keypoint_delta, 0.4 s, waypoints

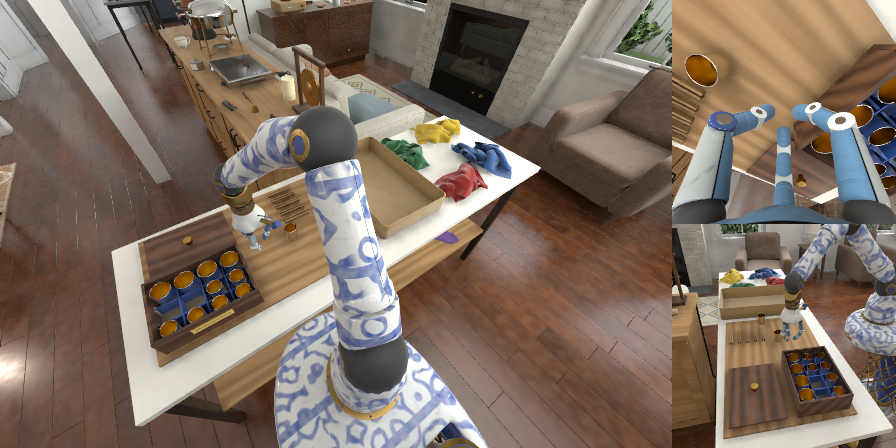R -239 645 469, 2 100 3, -77 3 -64, 24, tips 0 -20 146, 17 10 146, -18 10 147. Base. Camera 756, 0 77 64, 100 0 0

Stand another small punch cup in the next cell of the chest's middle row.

R558516568496501495496499495t500500500i500500500m500500500 B500500500
